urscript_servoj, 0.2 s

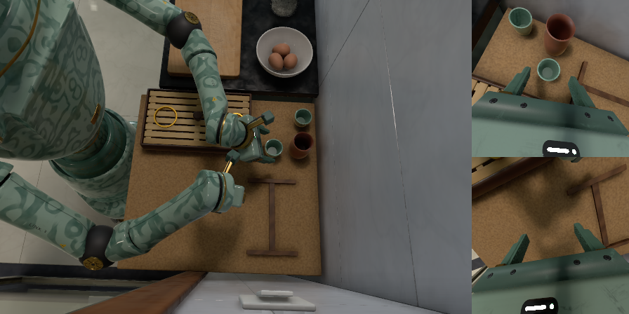R joints 59 20 -36 91 107 -141 5, 551 -144 98, 5 19 -98, 100 2 5, 90. L joints 73 1 -71 69 55 -109 116, 642 20 72, 57 22 -79, 35 -94 -1, 76. Torso joints 267. Base. Camera 585 -301 914, -2 31 -95, 98 22 4
servoj([1.0252, 0.3509, -0.6278, 1.5838, 1.8624, -2.4595, 0.0895]) # right
rq_move(47) # right
servoj([1.2659, 0.0133, -1.2461, 1.2087, 0.9582, -1.9109, 2.0259]) # left
rq_move(79) # left
set_torso([0.267])
set_base([0.000, 0.000, 0.0000])

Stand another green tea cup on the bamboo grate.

servoj([1.0251, 0.3506, -0.6273, 1.5829, 1.8619, -2.4594, 0.0887]) # right
servoj([1.2650, 0.0040, -1.2687, 1.1183, 0.9080, -1.7935, 1.9626]) # left
set_base([0.000, 0.000, 0.0001])
